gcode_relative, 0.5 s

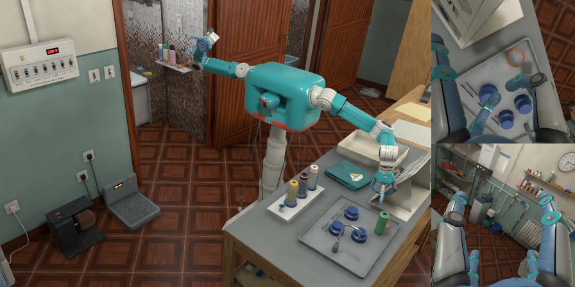R 413 -291 1446, 90 44 -7, 39 -86 -33, 126, tips 0 -73 123, 72 0 123, 0 72 123, -72 0 123. L 203 731 967, -1 13 -99, -32 94 13, 14, tips 0 14 112, 96 0 109, 0 -14 111, -96 0 109. Base. Camera 1657 1072 1996, -61 -60 -52, -71 71 2

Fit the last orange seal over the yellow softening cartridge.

T2 G91 G1 X15.9 Y38.3 Z-30.5 A-6.0 B-0.9 C41.1 S14.3
